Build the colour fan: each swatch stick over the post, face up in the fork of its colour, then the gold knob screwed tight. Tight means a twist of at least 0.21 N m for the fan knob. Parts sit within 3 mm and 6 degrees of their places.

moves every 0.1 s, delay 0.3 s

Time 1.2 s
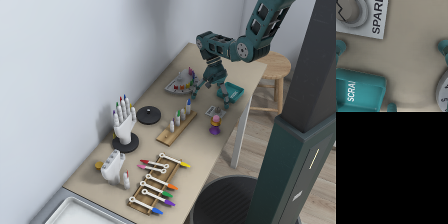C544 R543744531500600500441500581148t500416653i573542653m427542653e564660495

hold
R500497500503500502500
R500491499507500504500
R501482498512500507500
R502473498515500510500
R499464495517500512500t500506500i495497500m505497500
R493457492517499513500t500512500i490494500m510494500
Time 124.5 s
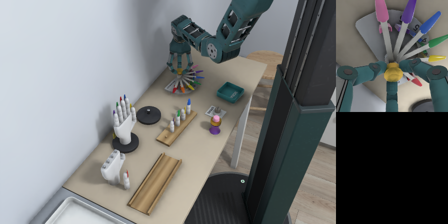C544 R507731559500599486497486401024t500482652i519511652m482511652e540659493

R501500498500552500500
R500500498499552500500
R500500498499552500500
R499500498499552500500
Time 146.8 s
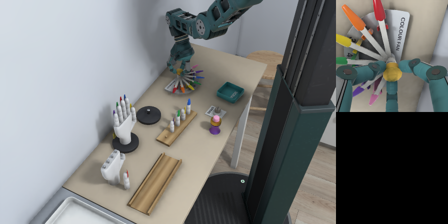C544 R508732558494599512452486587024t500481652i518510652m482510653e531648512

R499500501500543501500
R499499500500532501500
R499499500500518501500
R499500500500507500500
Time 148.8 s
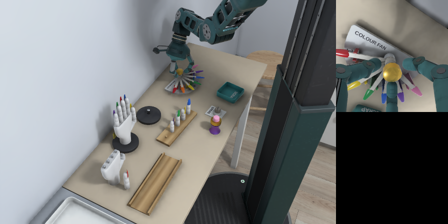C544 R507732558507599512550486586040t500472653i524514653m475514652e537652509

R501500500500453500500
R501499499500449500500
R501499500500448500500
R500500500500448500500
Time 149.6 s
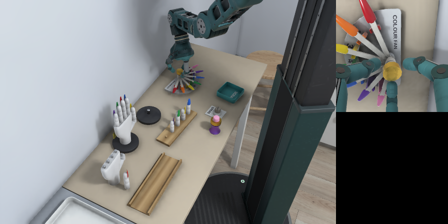C544 R508732558493599512452486586040t500472653i524514653m475514652e532648512

R500500500501448499500
R500500501501448499500
R500500501500448500500
R500500501500448500500
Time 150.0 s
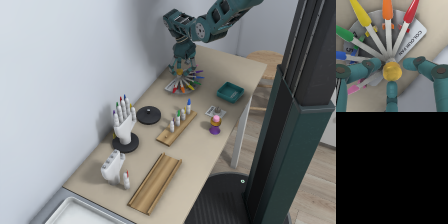C544 R508732558486599504406485532040t500472653i524514653m475514652e531650508

R500500500500448500500
R499500500500448500500
R499500500500449500500
R499500500501448500500
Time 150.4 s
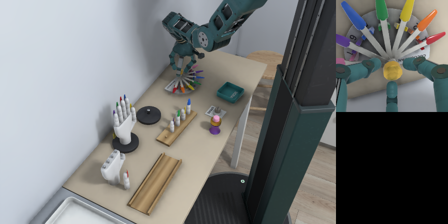C544 R508732559487599494409486461040t500472653i524514653m475514652e533655501

R499500500501450500500
R500499500501458500500
R500500500500468500500t500504500i497498500m502499500
R500500500500481500500t500506500i495497500m504498500
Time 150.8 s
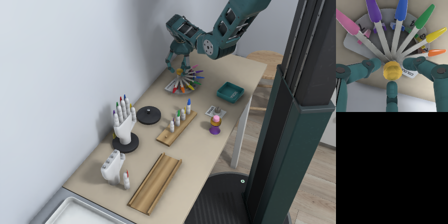C544 R507732559494599487459486410040t500472653i524514653m475514652e537658496

Rt500506500
Rt500506500i495497500m504498500
Rt500506500i497499500m504498500
Rt500506499i499500499m504498500
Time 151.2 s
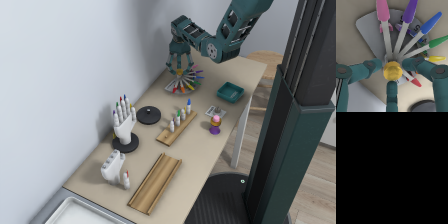C544 R507731559501599486504486401035t500475653i522513653m477513652e540659493

Rt500500499m504498500
Rt500504498i494497498m503498499
Rt500507497i489494496m507496496
Rt500509497i489493496m508496496
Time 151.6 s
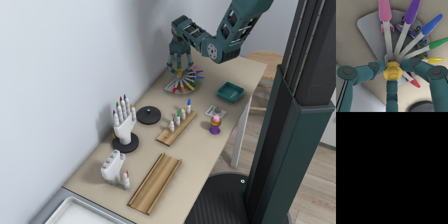C544 R507731559501599486505486401027t500480653i520512653m481511653e540660493

R500500500500502500500
R500500500500512500500
R501500499500525500500
R501500499500538500500
R501500499500547500500
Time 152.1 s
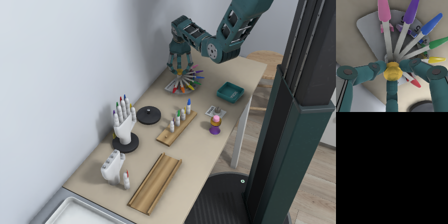C544 R507732559501599486503486401025t500481653i519511653m482511652e540660493

R501500499500551500500
R501500498500552500500t500509496i489493495m509495496
R500500498499552500500t500510496i488492494m510494495
R500500498499552500500i487492494m511494495
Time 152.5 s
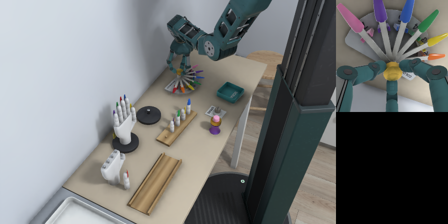C544 R508732559493599488450486414025t500481653i519511653m482511652e538658495

R500500498500552500500i488492494
R499500498500552500500i488492494
R499500499499552500500i488492494
R499500499499552500500
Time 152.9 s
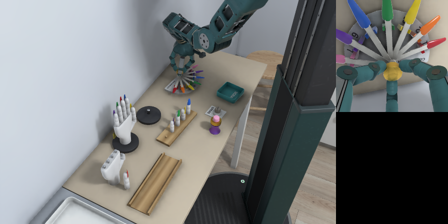C544 R508732559487599496406486470025t500481653i519511653m482510652e533655501

R498500499500552500500
R498500499500552500500
R498500499500552501500
R498500500500552501500
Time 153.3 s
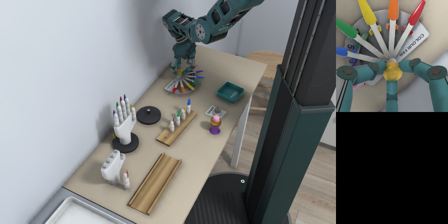C544 R508732558488599506410486540024t500481653i519511653m482510652e531650508

R498500500500553501500
R498500500500553500500
R498500501500552500500
R498500501500550500500
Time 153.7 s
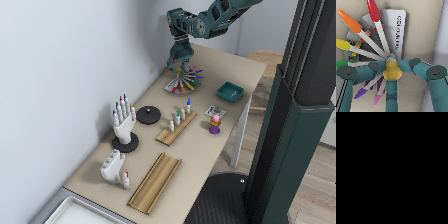C544 R508732558494599513460486591024t500481653i519511653m482510652e532648512

R498500501500543501500t500509496i490493495m509494495
R499500501500533501500t500508497i491494496m508495496
R499500501500518501500i491494496m508495496
Ri492494496m507495496
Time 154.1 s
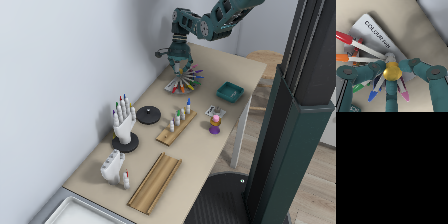C544 R507732558505599513529486595024t500481653i519511653m482511652e535650511

Ri492494496m507495496
Ri491493496m509494496
Rt500507497i492494497m507495497
Rt500502499i497498499m503498499
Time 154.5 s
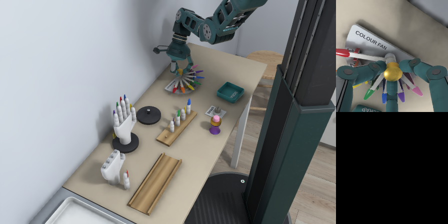C544 R507732558506599511550487585025t500481653i519511653m481511652e537652509

Rt500499500i501500500m499500500
Rt500499500i501501500m499501500
Rt500498500i502501500m498501500
R500500500t500498500i502501500m498501500
Rt500493500i505503500m495503500
Rt500493500m495503500
Rt500495499
Ri501501499m499500500
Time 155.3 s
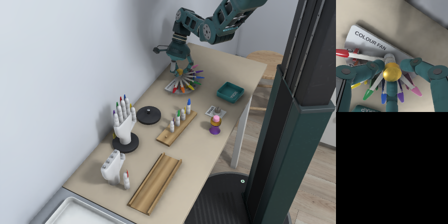C544 R507732558506599512550487586031t500477653i521512653m478512652e537652509

R500500500500498499500
R501500500500488499500
R501500500500476500500
R501500500500462500500
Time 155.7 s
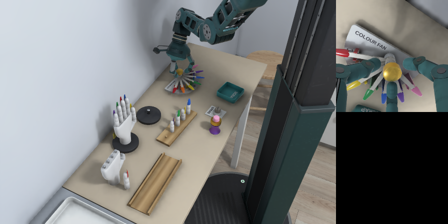C544 R507732558506599512550486586041t500471652i525514653m474515652e537652509

R501500500500453500500
R501500499500449500500
R501499499500448500500
R500499500500448500500
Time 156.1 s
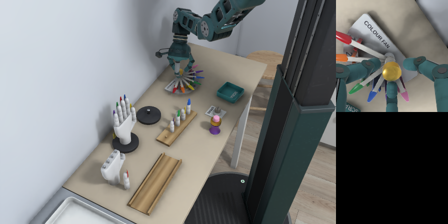C544 R507732558502599514513486598041t500471652i525514652m475515652e535650511

R500499501500448500500
R500500501500448500500
R501500500500447500500
R501500500500448500500
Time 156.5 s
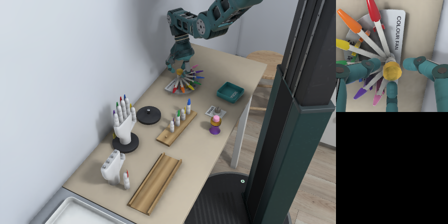C544 R508732558492599511444486582041t500471652i525514652m475515652e532648512

R500500500501448499500
R499500501501448500500
R500500501500448500500
R500500501500448500500
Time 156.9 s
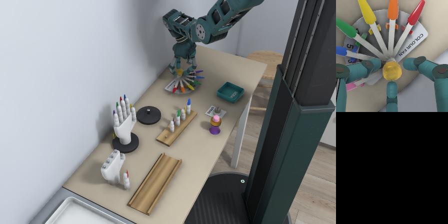C544 R508732558486599503404485523041t500471652i525514652m475515652e531650508

R500500500501448500500
R499500500501448500500
R499500500500448500500
R499500500500448500500
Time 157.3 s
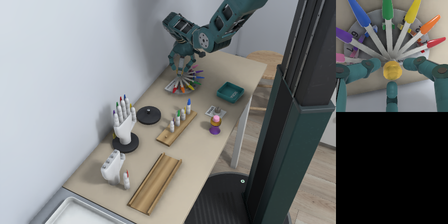C544 R507731559487599493413485452041t500471652i525514652m475515652e533654501

R500500500501450500500
R500500501501457500500
R500500501501468500500t500502500i498499500m502499500
R500500500500482500500t500504500i496498500m504498500
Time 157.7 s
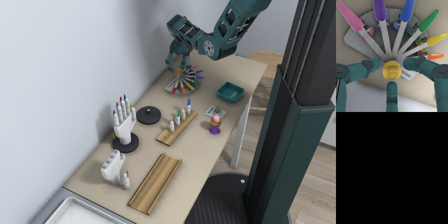C544 R507732559495599486468485406041t500471652i525514652m475515652e537658496

R500500499500493500500t500504500m504498500
Rt500504500i496498500m504498500
Rt500504500i496498500m504498500
R500500500t500504500i496498500m504498500
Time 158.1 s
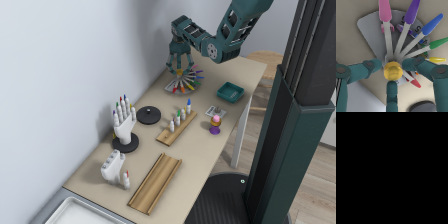C544 R507731559501599486506486401036t500474652i522513652m477513652e540660493

Rt500504500i501500500m504497500
Rt500504500m501500500
Rt500501499i496498498m503498498
Rt500504498i490495496m507496496
R500500500500502500500t500505498i489494496m509495496
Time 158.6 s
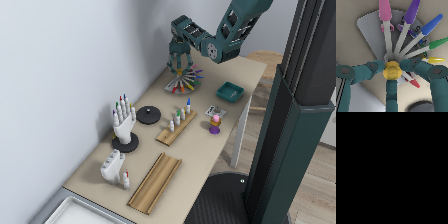C544 R507731559501599486506486401028t500479652i521512653m481511653e540660493

R500500500500512500500t500505498
R501500499500525500500
R501500499500538500500
R501500499500547500500t500506497m509495496
R501500499500551500500
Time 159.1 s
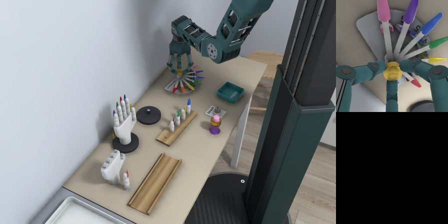C544 R507732559500599486500486401026t500480652i519511652m482511652e540659493

R500500499500552500500
R500500499499553500500t500507497i490495496m511494495
R500500499499553500500t500508497i489494495m512494494
R500500499500552500500
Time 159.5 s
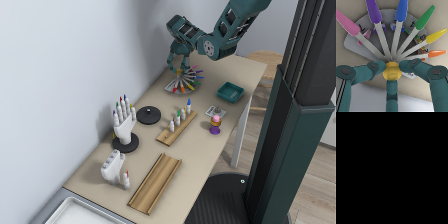C544 R508732559492599489443486419025t500480652i518511652m482511652e537658496

R500500499500552500500
R499499499500552500500
R499499499499552500500
R499500499499552500500
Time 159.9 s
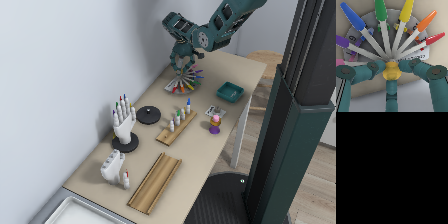C544 R508732558486599497403486478025t500480652i518510652m482510652e533654503

R499500499500553500500
R499500499500552500500
R498500500500552500500
R498499500500552501500
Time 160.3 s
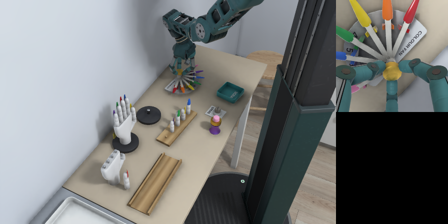C544 R508732558488599507414486549025t500480652i518510652m482510652e531649509

R498500500500552501500
R498500500500552501500
R498500500500551500500
R498500500500543500500t500507497i492495496m510494495
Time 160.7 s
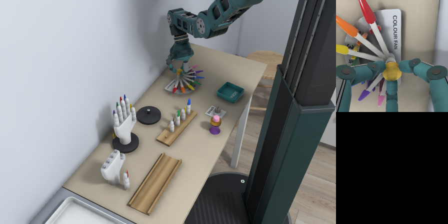C544 R507732558496599513469486594025t500480652i518510652m482510652e532648512

R499499500500533500500t500506498i493496497m509495496
R499499500500518501500t500505498m508495497
Ri493496497
R500500500
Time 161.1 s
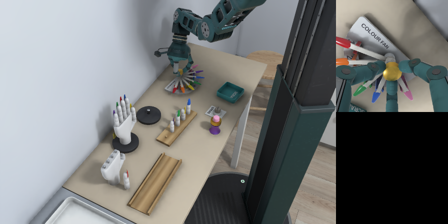C544 R507732558505599513536486592025t500480652i518510652m482511652e536651510

R500500500500500500500t500506497i492495496m510494495
Rt500507497i491495496m511493494
Rt500505498i493496497m509494496
Rt500504498i495497498m506496497
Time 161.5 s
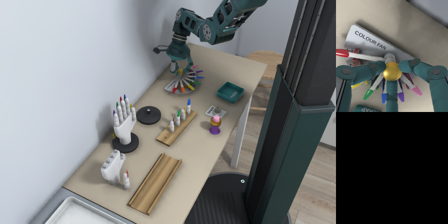C544 R507732558507599512550486585025t500480652i518510652m481511653e537652509

Rt500501499i498499499m502499499
Rt500499500i501500500m499500500
Rt500499500i501501500
Rt500498500i502501500m499501500
Rt500498500i502501500m498501500
Rt500495500i504502500m495503500
Rt500495500i504502500
Rm497502500
Rt500498501i502501500
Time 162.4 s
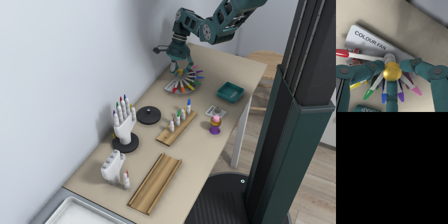C544 R507732558507599512550486585030t500477652i520512652m479512653e537652509

R500500500500498500500
R500500500500488500500
R501500500500475500500
R501500500500461500500
